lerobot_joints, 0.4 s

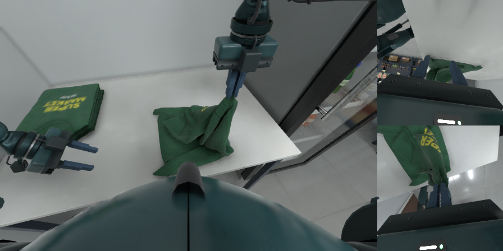R joints 125 33 -107 106 -61 86 62, 404 -111 1086, 0 -1 -100, 10 -100 1, 5. L joints 56 100 -79 123 125 -49 -77, 310 304 904, 13 -63 -76, 98 19 1, 50. Torso joints 382. Base. Head 0 50. Camera 106 0 1306, 64 0 -77, 0 -100 0
{"right_j1.pos": 125.5, "right_j2.pos": 32.7, "right_j3.pos": -107.5, "right_j4.pos": 106.3, "right_j5.pos": -60.9, "right_j6.pos": 85.5, "right_j7.pos": 62.1, "right_grip.pos": 4, "left_j1.pos": 55.7, "left_j2.pos": 99.7, "left_j3.pos": -79.2, "left_j4.pos": 123.1, "left_j5.pos": 124.5, "left_j6.pos": -49.5, "left_j7.pos": -77.2, "left_grip.pos": 45, "t1.pos": 382.3, "forward.pos": 0.0, "left.pos": 0.0, "turn_left.pos": 0.0, "pan.pos": 0.0, "tilt.pos": 50.0}

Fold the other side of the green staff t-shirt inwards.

{"right_j1.pos": 128.8, "right_j2.pos": 38.3, "right_j3.pos": -111.7, "right_j4.pos": 106.5, "right_j5.pos": -60.3, "right_j6.pos": 86.1, "right_j7.pos": 71.6, "right_grip.pos": 6, "left_j1.pos": 55.7, "left_j2.pos": 99.7, "left_j3.pos": -79.1, "left_j4.pos": 123.2, "left_j5.pos": 124.5, "left_j6.pos": -49.5, "left_j7.pos": -77.1, "left_grip.pos": 45, "t1.pos": 381.9, "forward.pos": 0.0, "left.pos": 0.1, "turn_left.pos": 0.0, "pan.pos": 0.0, "tilt.pos": 50.0}
